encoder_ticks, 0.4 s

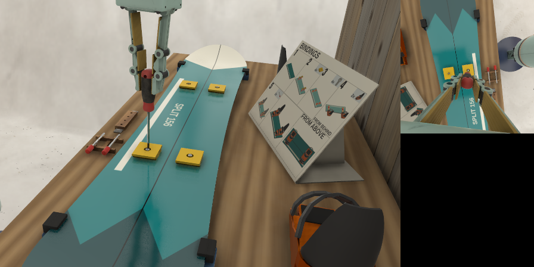R joints 89 17 115 -2 47 110, 26 -618 195, -3 -1 -100, 31 95 -2, 31. Torso joints 20. Base. Camera -764 -834 483, 88 10 -46, 14 -99 7
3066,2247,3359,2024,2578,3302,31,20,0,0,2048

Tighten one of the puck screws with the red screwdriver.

3071,2239,3371,2035,2564,2870,23,20,0,0,2048
